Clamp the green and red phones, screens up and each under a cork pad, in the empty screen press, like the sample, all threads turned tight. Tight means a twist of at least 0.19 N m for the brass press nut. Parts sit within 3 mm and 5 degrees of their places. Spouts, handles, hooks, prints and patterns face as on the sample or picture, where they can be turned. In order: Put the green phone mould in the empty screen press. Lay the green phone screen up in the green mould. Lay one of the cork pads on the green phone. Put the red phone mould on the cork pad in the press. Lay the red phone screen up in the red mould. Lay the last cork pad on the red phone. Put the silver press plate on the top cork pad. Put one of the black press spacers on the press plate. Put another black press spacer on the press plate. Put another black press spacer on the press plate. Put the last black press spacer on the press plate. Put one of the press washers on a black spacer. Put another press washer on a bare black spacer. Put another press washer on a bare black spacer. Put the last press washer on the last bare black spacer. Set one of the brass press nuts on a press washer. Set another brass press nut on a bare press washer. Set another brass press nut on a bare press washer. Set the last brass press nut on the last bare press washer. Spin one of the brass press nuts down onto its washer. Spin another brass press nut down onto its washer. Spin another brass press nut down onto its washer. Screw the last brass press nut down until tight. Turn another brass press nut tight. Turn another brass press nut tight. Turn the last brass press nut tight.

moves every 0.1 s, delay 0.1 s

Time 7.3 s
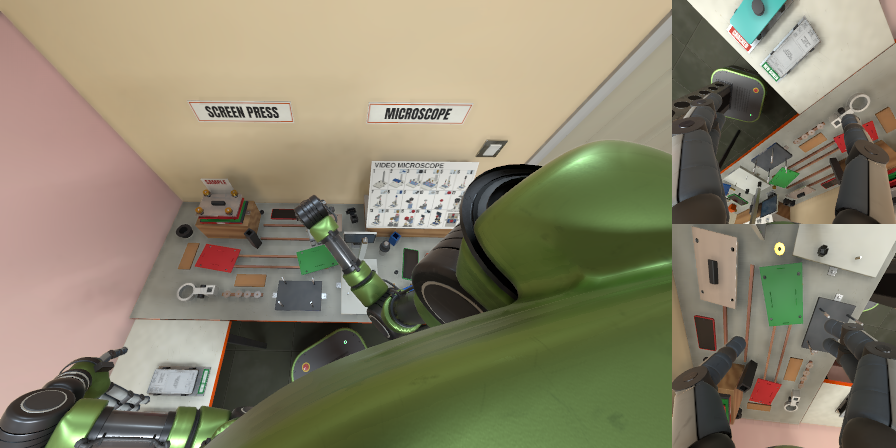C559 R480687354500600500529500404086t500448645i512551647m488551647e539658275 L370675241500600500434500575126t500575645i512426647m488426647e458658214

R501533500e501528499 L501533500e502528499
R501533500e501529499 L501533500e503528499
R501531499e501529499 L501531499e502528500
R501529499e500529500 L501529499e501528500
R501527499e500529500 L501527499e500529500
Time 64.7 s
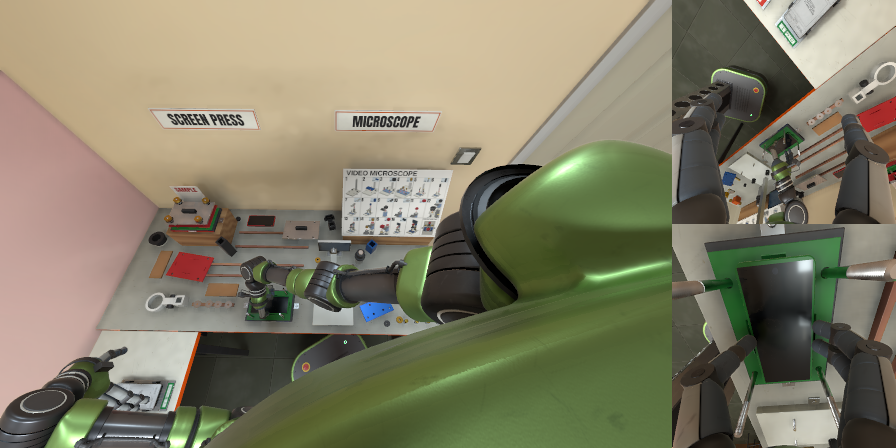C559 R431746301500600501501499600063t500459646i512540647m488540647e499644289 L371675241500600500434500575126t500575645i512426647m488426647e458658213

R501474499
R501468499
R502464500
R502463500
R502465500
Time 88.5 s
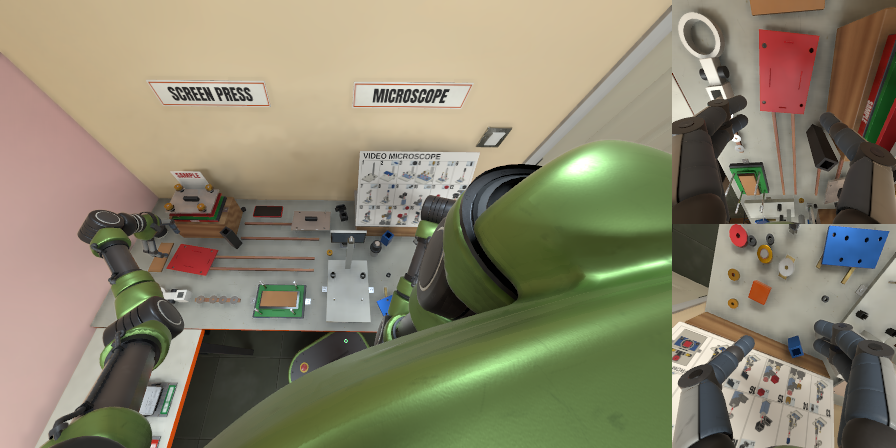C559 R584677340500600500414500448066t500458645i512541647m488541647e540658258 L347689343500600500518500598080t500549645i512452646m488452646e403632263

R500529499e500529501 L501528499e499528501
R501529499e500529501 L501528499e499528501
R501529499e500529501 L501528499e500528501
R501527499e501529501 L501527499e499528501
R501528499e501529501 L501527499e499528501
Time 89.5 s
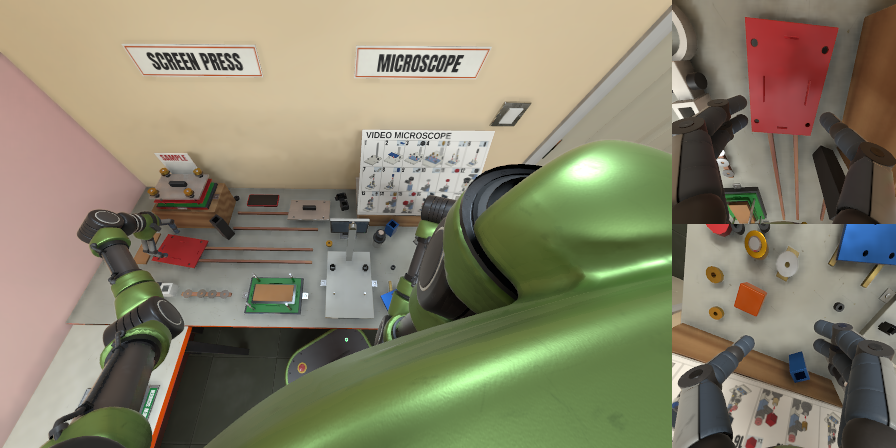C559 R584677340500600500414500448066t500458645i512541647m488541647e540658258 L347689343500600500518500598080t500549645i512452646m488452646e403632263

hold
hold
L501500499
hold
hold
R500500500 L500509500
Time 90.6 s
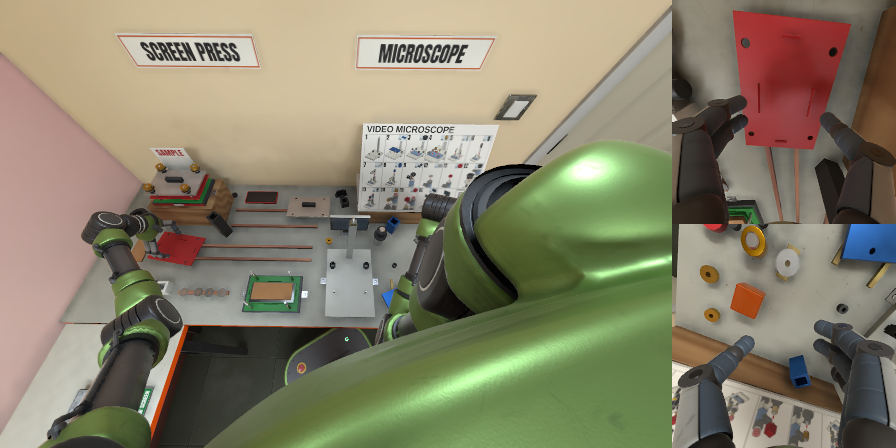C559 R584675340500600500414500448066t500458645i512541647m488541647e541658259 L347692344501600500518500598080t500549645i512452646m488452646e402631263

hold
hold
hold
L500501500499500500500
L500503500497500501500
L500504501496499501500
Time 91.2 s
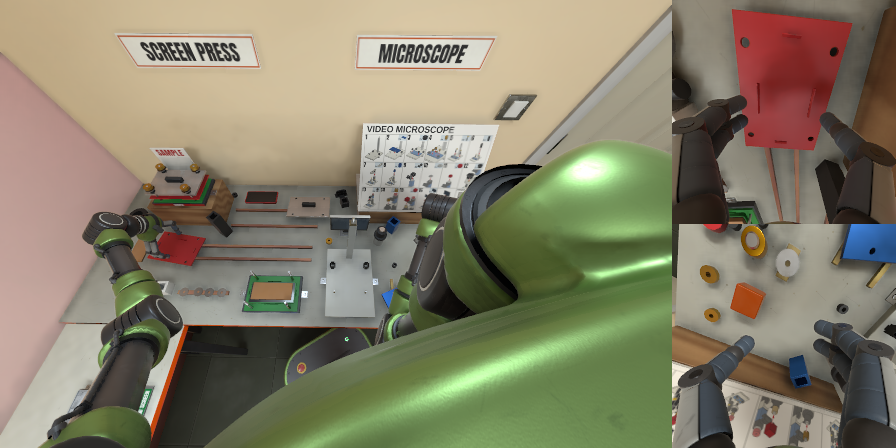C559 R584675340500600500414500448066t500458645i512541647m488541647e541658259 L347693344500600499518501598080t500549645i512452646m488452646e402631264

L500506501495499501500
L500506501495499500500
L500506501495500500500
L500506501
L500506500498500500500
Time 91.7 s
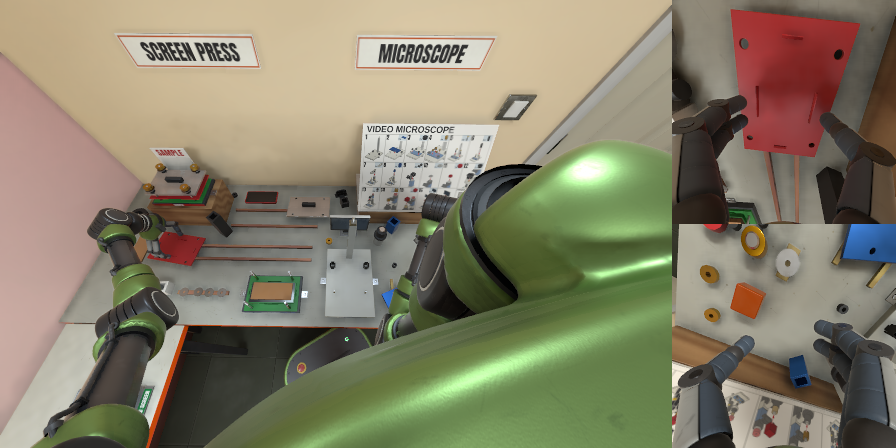C559 R584675340500600500414500448066t500458645i512541647m488541647e541658259 L346695344500600493517507598080t500549645i512452646m488452646e401628266

L500506499
L501506499
L501507499
L501507499
L501507499
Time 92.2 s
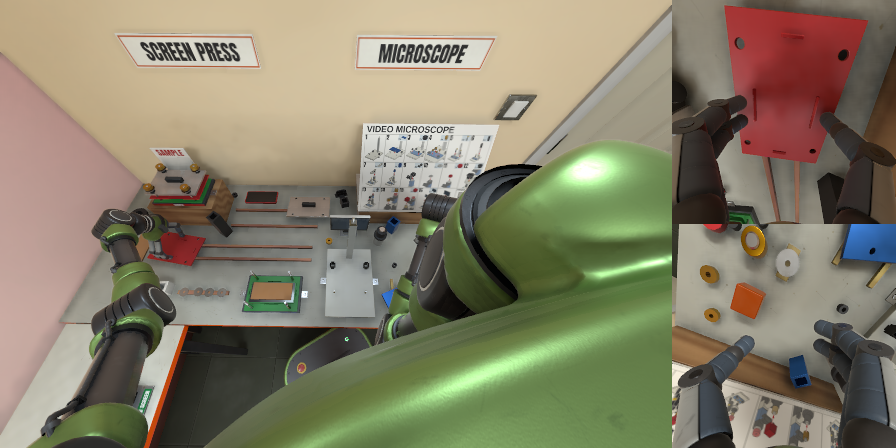C559 R584675340500600500414500448066t500458645i512541647m488541647e541658259 L346698344500600492517508598080t500549645i512452646m488452646e400626268

L501507499
L501499499
Lt500500501
hold
Lt500500501
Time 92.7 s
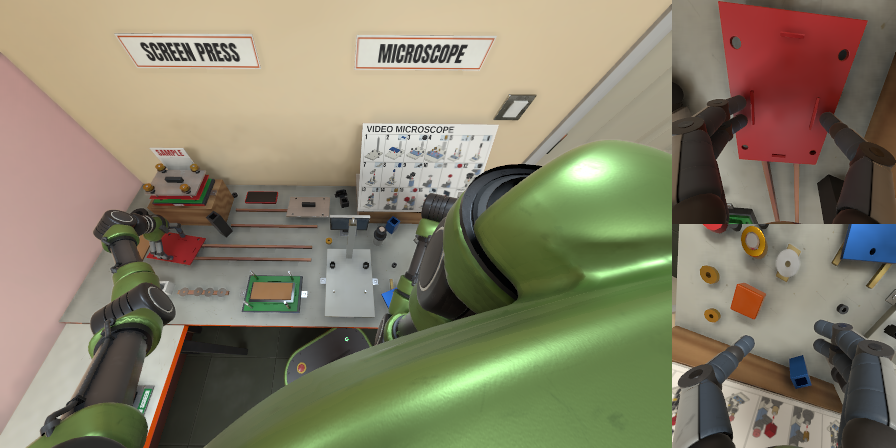C559 R584675340500600500414500448066t500458645i512541647m488541647e541658259 L346699345500600492517508598080t500549645i512451646m488451646e400625268

hold
Lt500501500
Lt500499500i500503500m500503500
Lt500496499i500506500m500506500
hold
Lt500495499i500505500m500505500
Lt500495500i500505500m500505500
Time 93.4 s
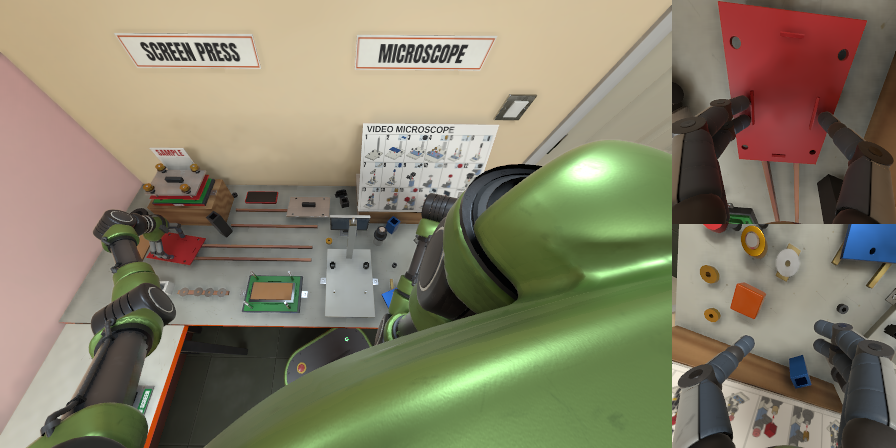C559 R584675340500600500414500448066t500458645i512541647m488541647e541658259 L346698344500600492517508598074t500547645i512456646m488456646e400626268

Lt500494500i500505500m500505500
Lt500494500i500501500m500501500
Lt500499500
Lt500495500i500504500m500504500
Li500506500m500506500
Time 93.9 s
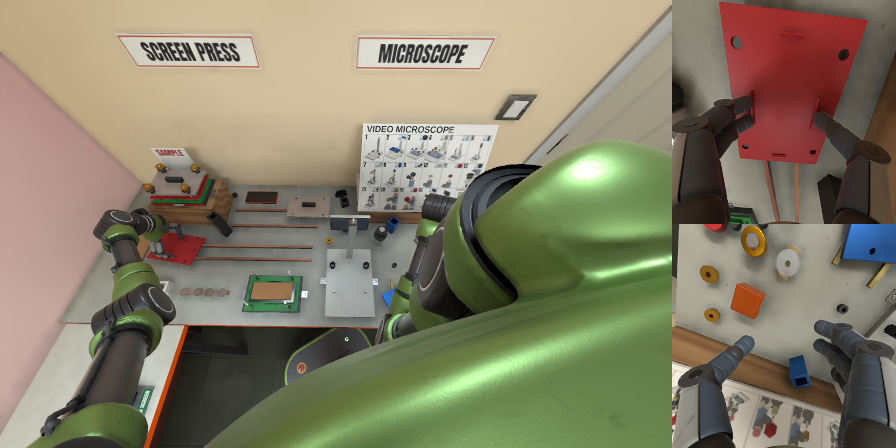C559 R584675340500600500414500448066t500458645i512541647m488541647e541658259 L346698344500600492517508598067t500542645i512458646m488458646e400626268

Lt500494500
Lt500494500i500505500m500505500
Lt500494500i500505500m500505500
Lt500493500
Lt500492499i500506499m500506499
Lt500492499i500507499m500507499
Lt500491499
Lt500491499i500508499m500508499
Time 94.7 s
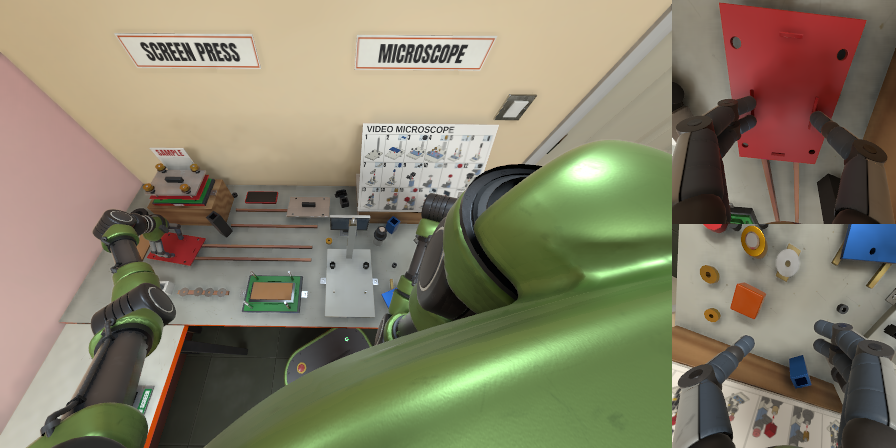C559 R584675340500600500414500448066t500458645i512541647m488541647e541658259 L346698345500600492517508598058t500538645i512462647m488462647e400626268

Lt500490499i500509499m500509499
L500501498500501500500
Lt500491499i500509499m500509499
Lt500490499i500509499m500510499
L501501499t500490498i500510499
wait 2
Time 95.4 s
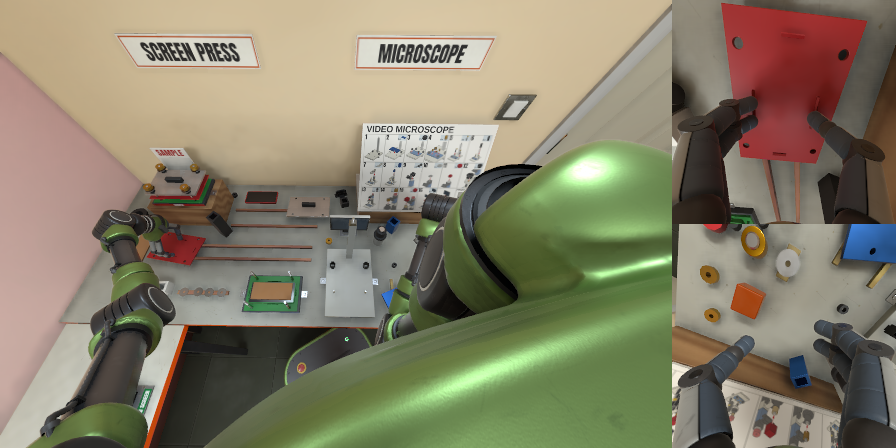C559 R584675340500600500414500448066t500458645i512541647m488541647e541658259 L346698344500600492517508598054t500535645i512463647m488463647e400626268

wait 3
L501500499
L501499499
L501498499
L501496499
L501493499
L501489499
L501489499
hold
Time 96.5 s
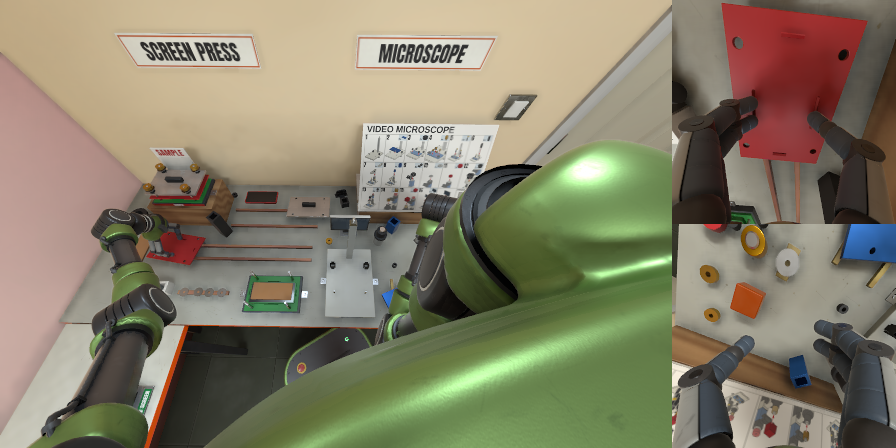C559 R584675340500600500414500448066t500458645i512541647m488541647e541658259 L346696344500600492518508598054t500535645i512464647m488463647e401626267

hold
L500497499
hold
hold
L508488494
L518477488501498500500
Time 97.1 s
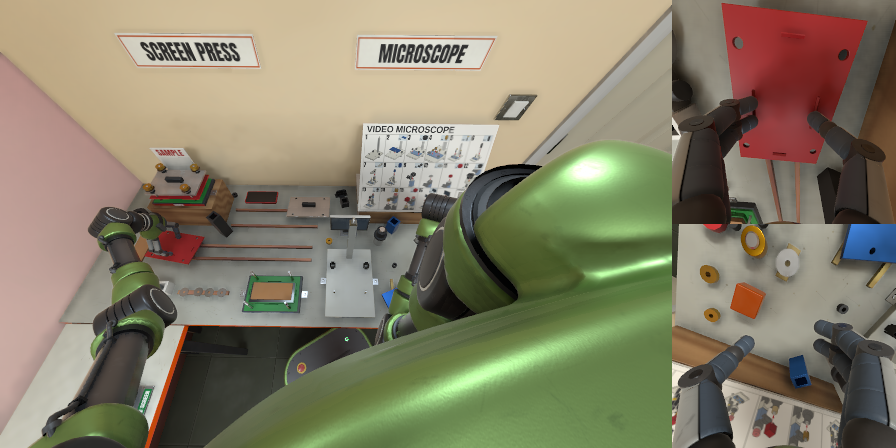C559 R584675340500600500414500448066t500458645i512541647m488541647e541658259 L346695344500600492518508598054t500535645i512464647m488463647e401627267

L533468479502497500500
L546463471503495500500
L555462465504494500500
L559461461504493500500
L559463462504493500500
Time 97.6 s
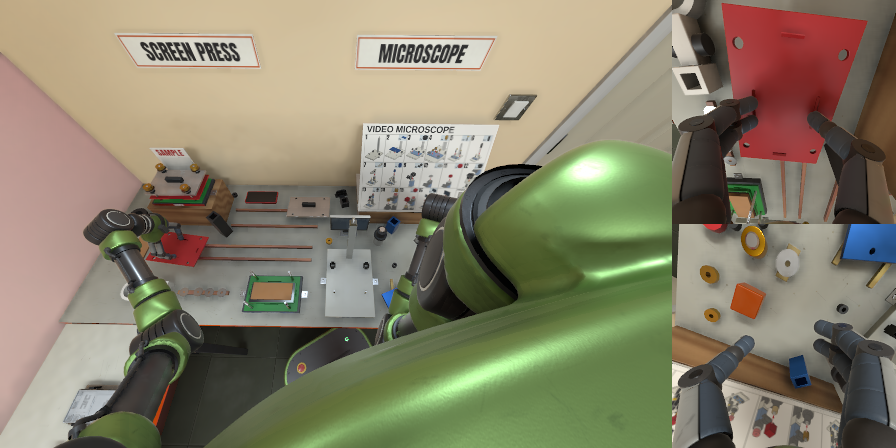C559 R584675340500600500414500448066t500458645i512541647m488541647e541658259 L360683336500600496512504599054t500535645i512464647m488463647e412640257

L557465464503494500500
L548471469502495499500
L538477475502497499500
L524485484
hold
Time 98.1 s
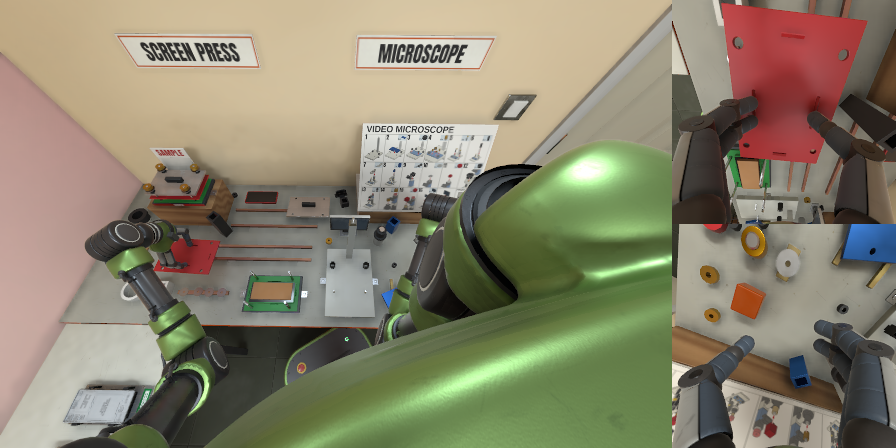C559 R584675340500600500414500448066t500458645i512541647m488541647e541658259 L380671323500600500505500600054t500535645i512464647m488463647e426652243

hold
hold
L501499499
hold
B499499500
B495492500
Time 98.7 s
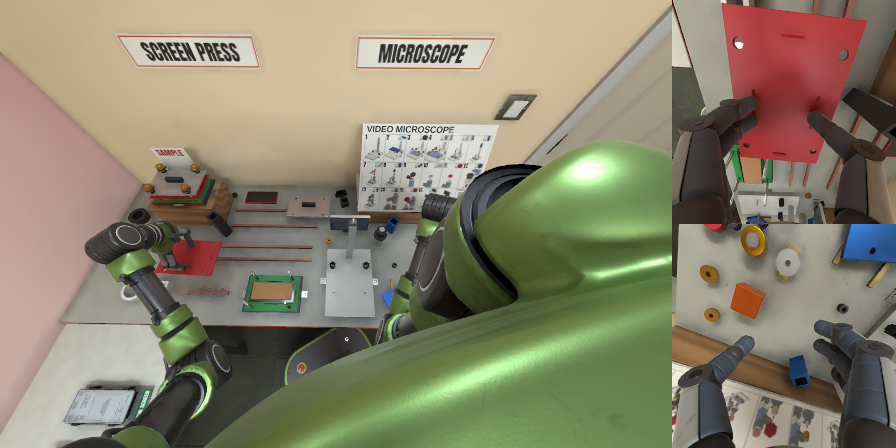C559 R584675340500600500414500448066t500458645i512541647m488541647e541658259 L381670322500600500505500600054t500535645i512464647m488463647e427652242

B488479500
B481465500
B475456500
B474454500
B476458500
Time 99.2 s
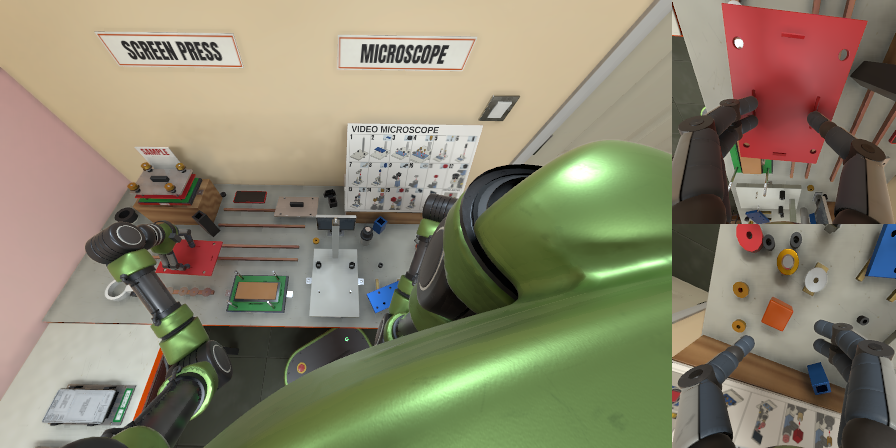C559 R584675340500600500414500448066t500458645i512541647m488541647e540658259 L382670322500600500505500600054t500535645i512464647m488463647e427652242

B482468500
B490483500
hold
hold
hold
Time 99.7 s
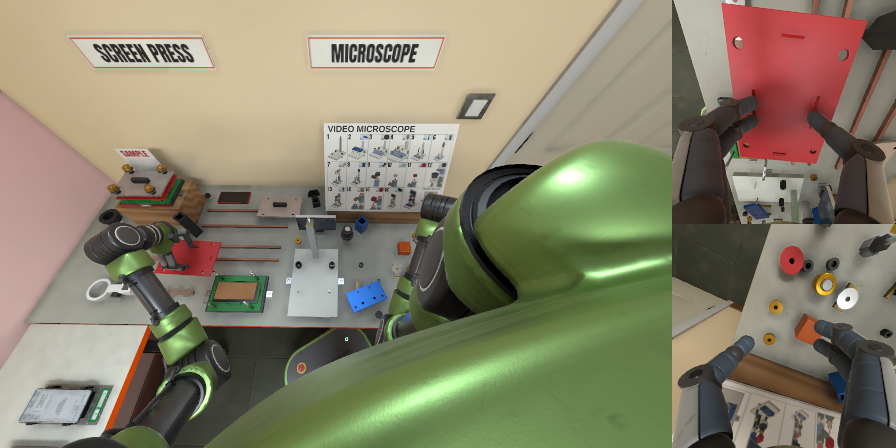C559 R582675340500600500414500448066t500458645i512541647m488541647e539658259 L380670322500600500505500600054t500535645i512464647m488463647e426652242

hold
hold
hold
hold
hold
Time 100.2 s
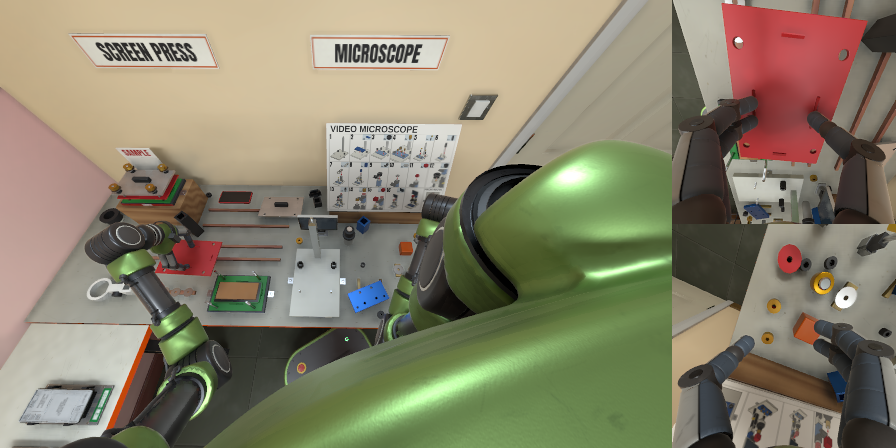C559 R583675340500600500414500448066t500458645i512541647m488541647e540658259 L381670322500600500505500600054t500535645i512464647m488463647e426652242

hold
hold
hold
hold
hold
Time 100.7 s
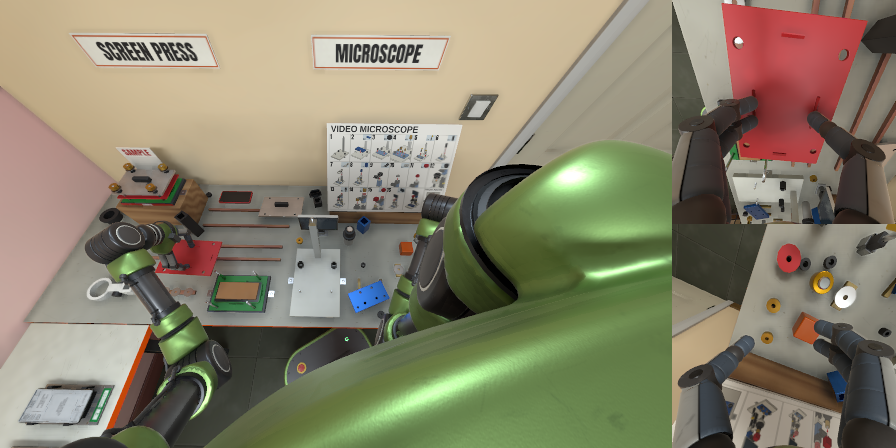C559 R584675340500600500414500448066t500458645i512541647m488541647e541658259 L381670322500600500505500600054t500535645i512464647m488463647e427652243

L511500492
L523500485
L538501476499499500500
L549501469
L556502465498498500500
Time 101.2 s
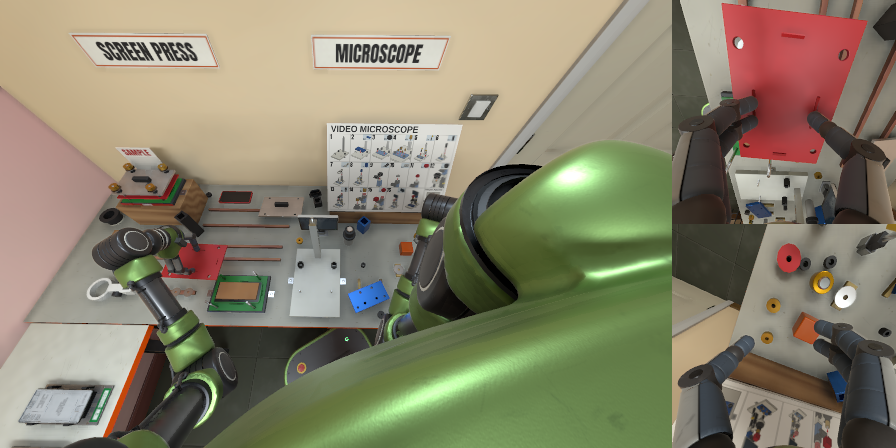C559 R584675340500600500414500448066t500458645i512541647m488541647e541658259 L391670317500600500505500600054t500535645i512464647m488463647e433655236

L560503462498498499500
L558504463498498499500
L554505466498498499500
L544508472
L532511479
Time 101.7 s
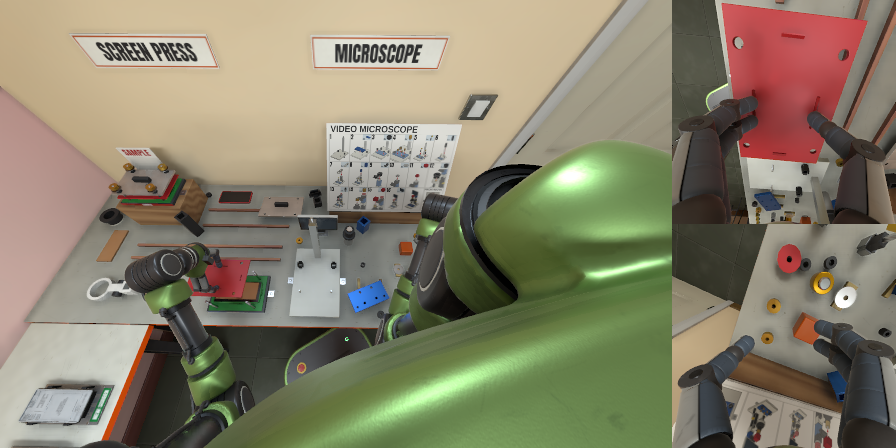C559 R584675340500600500414500448066t500458645i512541647m488541647e541658259 L412672304500600498502502600054t500535645i512464647m488463647e445659220

L519509487
L510506493
hold
hold
hold
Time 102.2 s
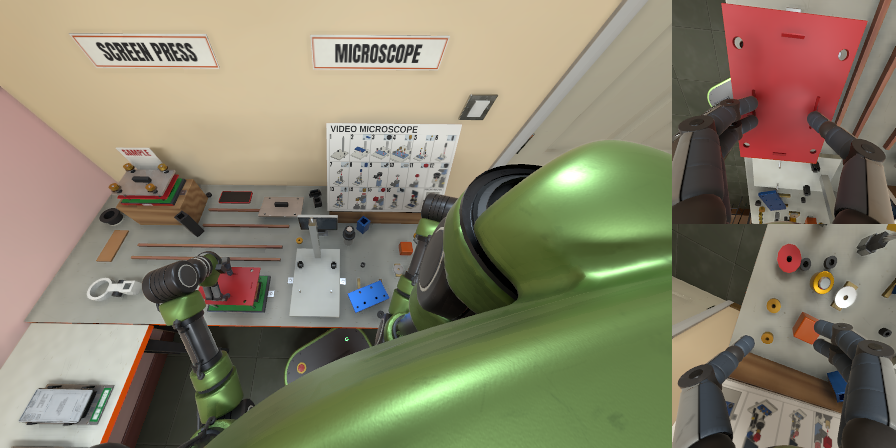C559 R584675340500600500414500448066t500458645i512541647m488541647e541658259 L417675300501600497502503600054t500535645i512464647m488463647e448659215

hold
L500499499500499500500
L500500500
L500502500
L500504500500499500500
L501506499
L501507499
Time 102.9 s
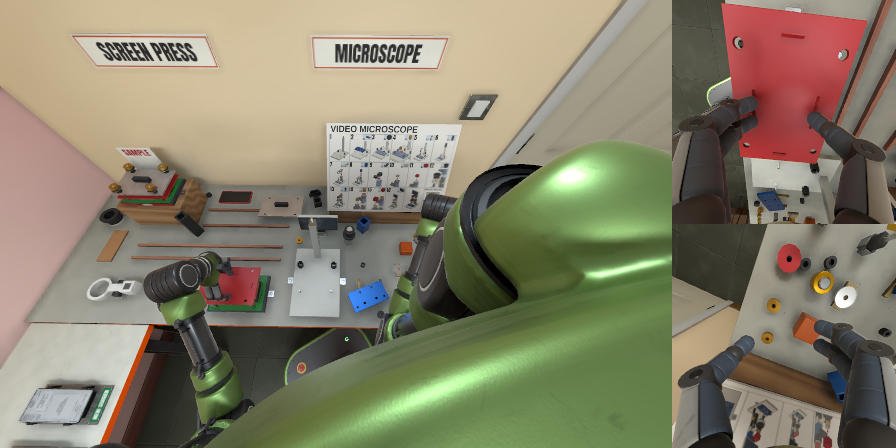C559 R584675340500600500414500448066t500458645i512541647m488541647e541658259 L417676301501600497501503600054t500535645i512464647m488463647e448659215

hold
L500503499
L500501499
hold
hold
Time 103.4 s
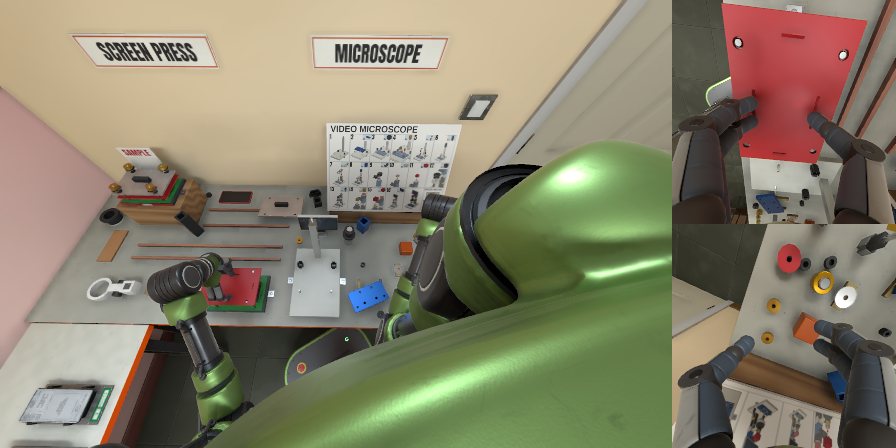C559 R584675340500600500414500448066t500458645i512541647m488541647e541658259 L417678301501600497500503600054t500535645i512464647m488463647e448659214

hold
L500507498
L500516498500501500500
L500524498
L500527498
L500527498
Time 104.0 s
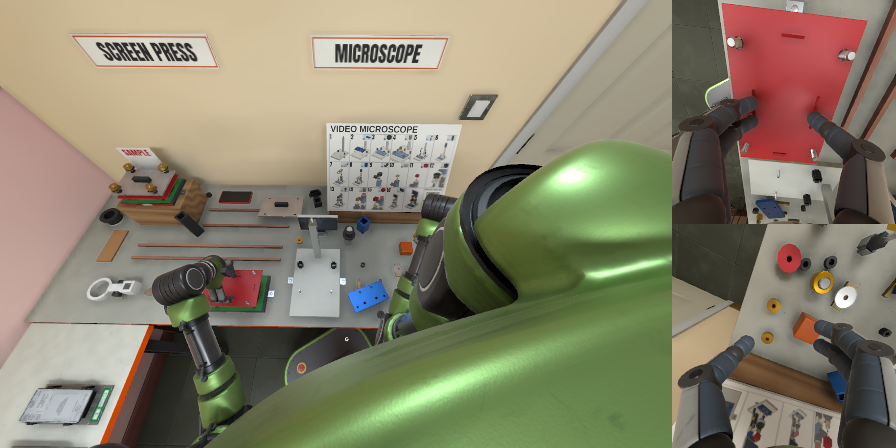C559 R584675340500600500414500448066t500458645i512541647m488541647e541658259 L417684300501600497501503600054t500535645i512464647m488463647e449659211

L501525499
L501520499
L501515499
L500508499
hold
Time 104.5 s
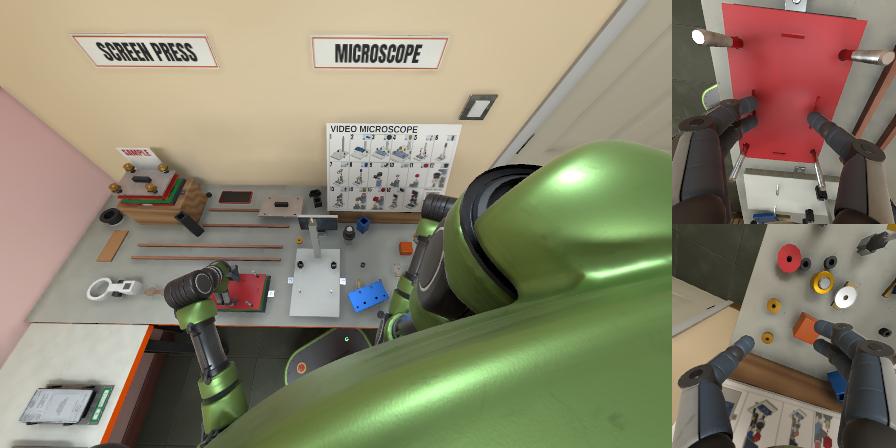C559 R584675340500600500414500448066t500458645i512541647m488541647e541658259 L417692300501600497501503600054t500535645i512464647m488463647e450659209

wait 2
Li500509498
Lt500494499i500506499m500506499
Lt500502501i500500499m500500499
L500498499t500507501i500495500m500496500
L500493499t500508501i500494500m500494500
L500487499t500509500m500495500
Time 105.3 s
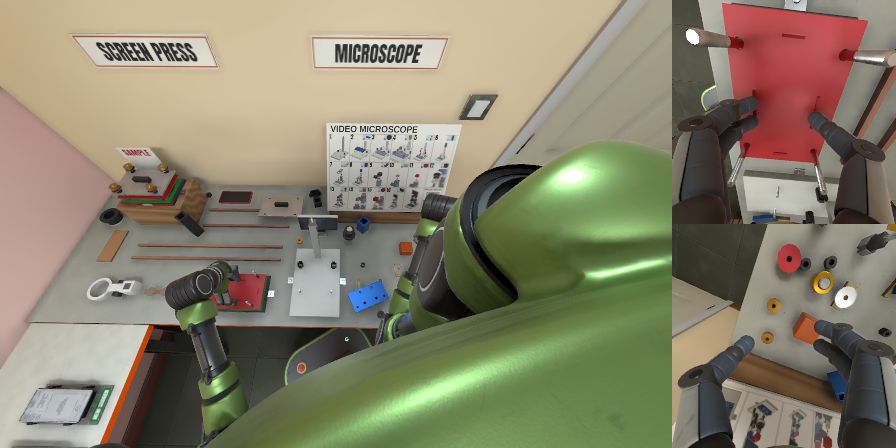C559 R583675340500600500414500448066t500458645i512541647m488541647e541658260 L417692300501600497501503600058t500538645i512462646m488462646e451659209

L500478499t500505500i500498500
L500470499t500501500
L500464499t500499500
L501464499
L501473499
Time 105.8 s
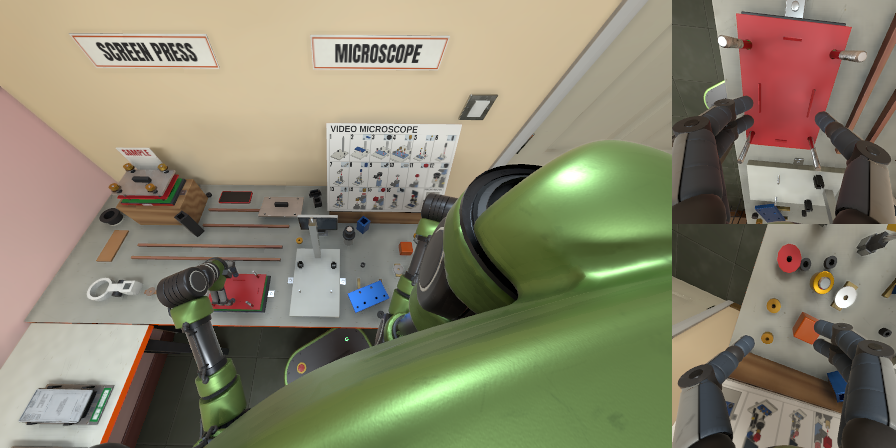C559 R584675340500600500414500448066t500458645i512541647m488541647e541658259 L417683300501600497501503600068t500543645i512459647m488458646e449659212

hold
hold
hold
hold
hold
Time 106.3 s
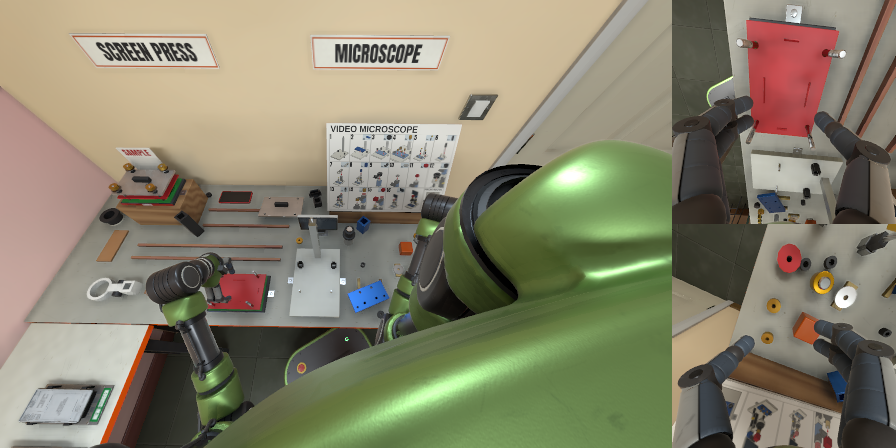C559 R584675340500600500414500448066t500458645i512541647m488541647e541658259 L417677300501600497501503600067t500543645i512459647m488458646e448659214

L485499495499506507500
L468498491499512515500
L448496487497520525500
L436493484496526532500
L430489483493530536500
L428485482491532538500
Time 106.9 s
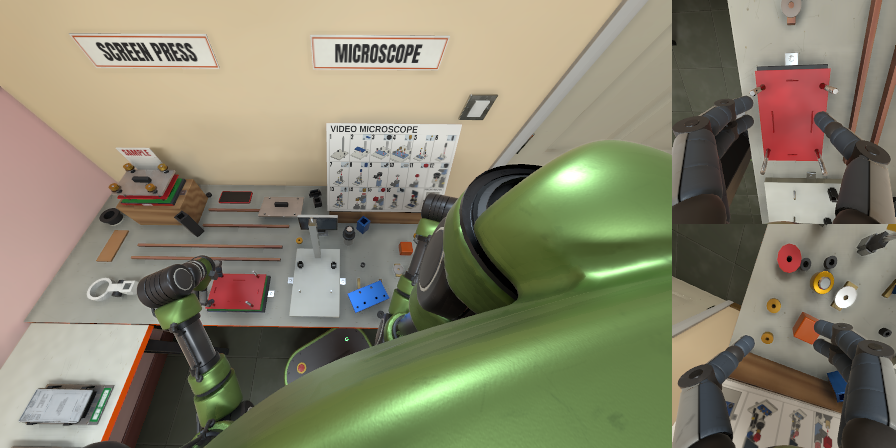C559 R584675340500600500414500448066t500458645i512541647m488541647e541658259 L404677297480598496517507598067t500543645i512459647m488458646e448659214

L431481483489533538500
L434478483487534538500
L439475485484535537500
L444474486482535536500
L450473487480535535500
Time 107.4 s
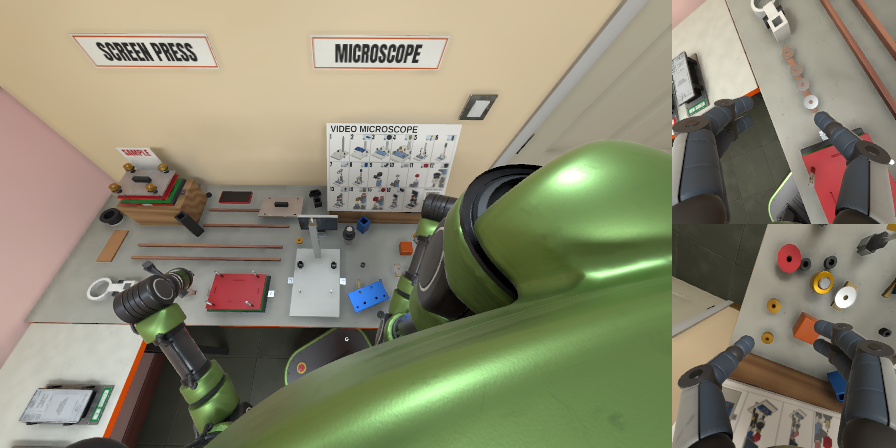C559 R584675340500600500414500448066t500458645i512541647m488541647e541658259 L376669291435576503547537580067t500543645i512459647m488458646e449659213

L455474488479534533500
L461475489477534532500
L467477490476535530500
L472480490474535529500
L477483490472535527500
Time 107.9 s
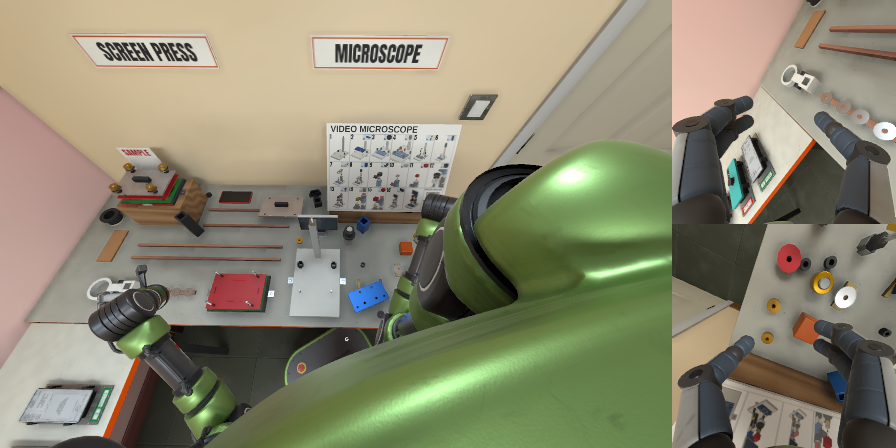C559 R584675340500600500414500448066t500458645i512541647m488541647e541658259 L356658287413542526549580534067t500543645i512459647m488458646e451659212

L482487490471535525500
L487491489469535524500
L491496487468535522500
L495501485467535520500
L498505481465534518500
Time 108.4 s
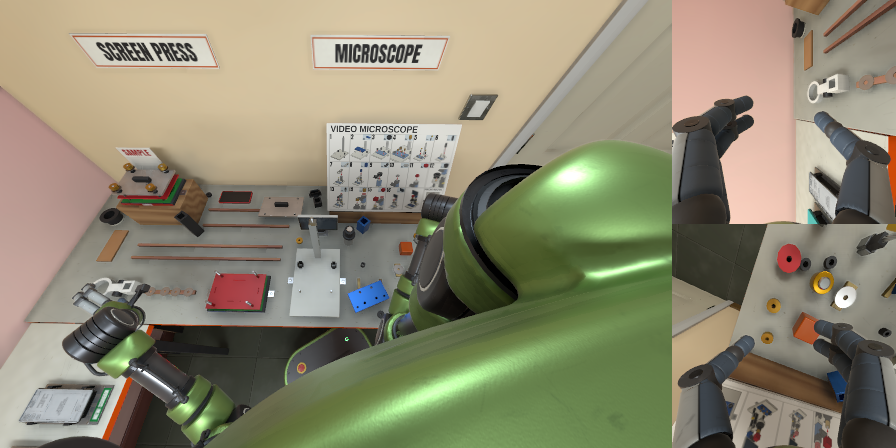C559 R584675340500600500414500448066t500458645i512541647m488541647e541658260 L350653284420529552522596480067t500543645i512459647m488458646e453659212

L501510478464534516500
L504514474463534514500
L506517471463534511500
L508520466462534509500
L510522461462534507500
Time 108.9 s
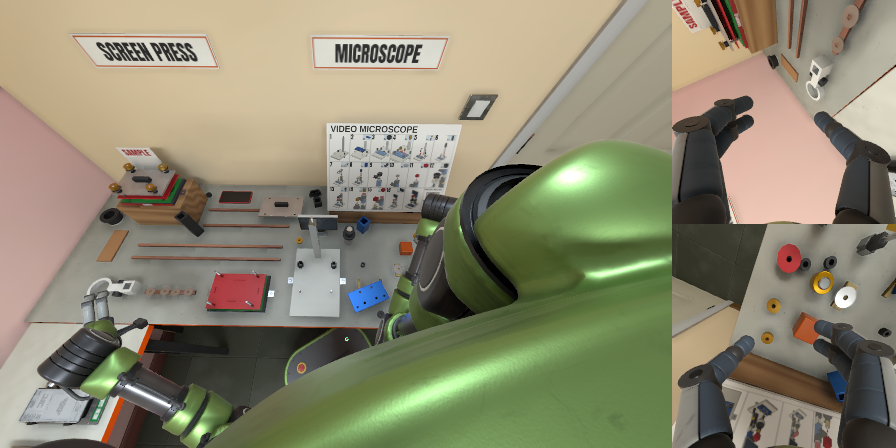C559 R584675340500600500414500448066t500458645i512541647m488541647e541658260 L351658275442545568484575436067t500543645i512459647m488458646e454659212

L512524455461534505500
L514524450460534503500
L515524444460534501500
L516522439460533499500
L517520434460533496500
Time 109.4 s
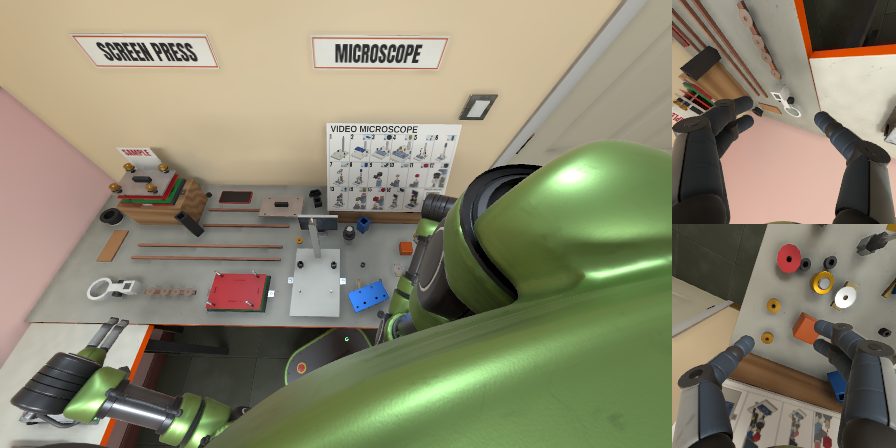C559 R584675340500600500414500448066t500458645i512541647m488541647e541658260 L356668257468576557447535423067t500543645i512459647m488458646e456658212

L518517431459532494500
L519513429460531492500
L519510430462529490500
L517506438468525490500
L513503450474520491500
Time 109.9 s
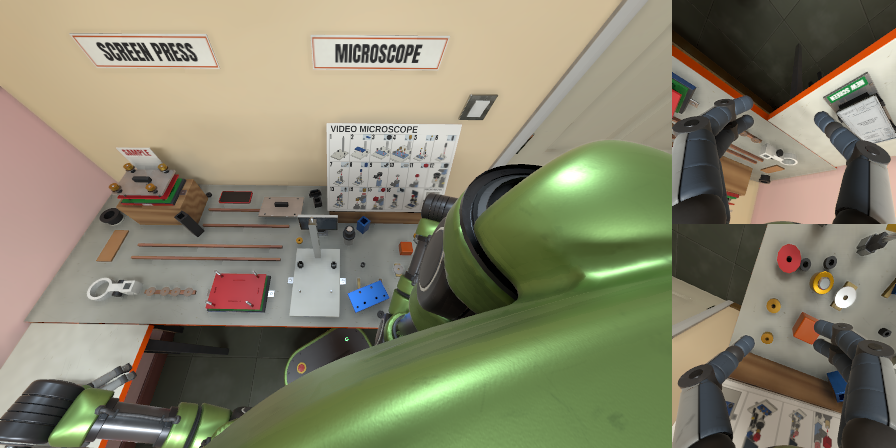C559 R584675340500600500414500448066t500458645i512541647m488541647e541658260 L363675233490597523421506439067t500543645i512459647m488458646e457658213

L508500467483513494500
hold
L502499493
hold
hold
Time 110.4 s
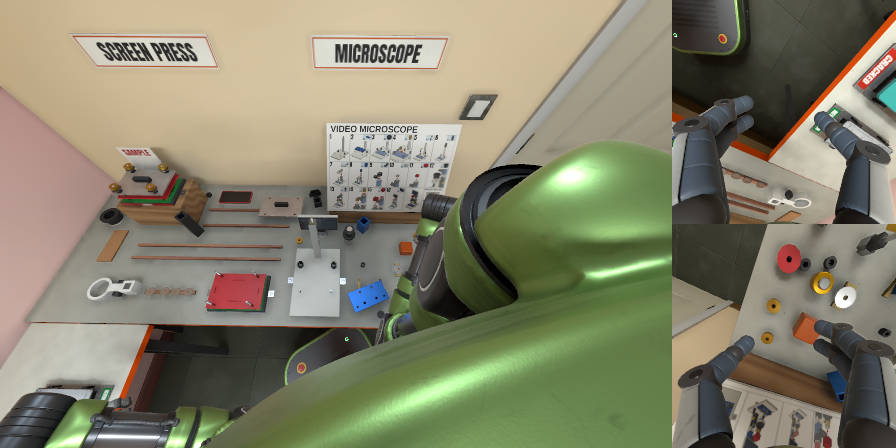C559 R584675340500600500414500448066t500458645i512541647m488541647e541658260 L366675219500600500411500454067t500543645i512459647m488458646e458658214

hold
B502503500
B506511500
B513522500
B520534500
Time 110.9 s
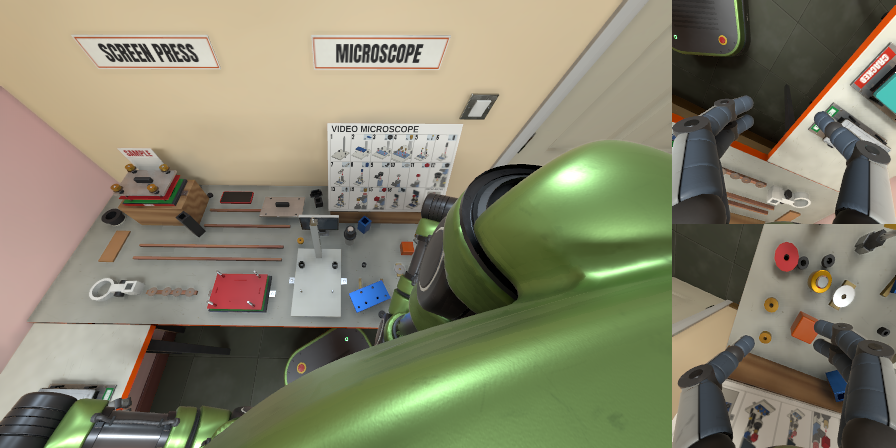C559 R583676340499600500414499448066t500458645i512541647m488541647e540658260 L365675219500600500411500454067t500543645i512459647m488458646e457658213

B526544500
B530551500
B532555500
B532556500
B531555500
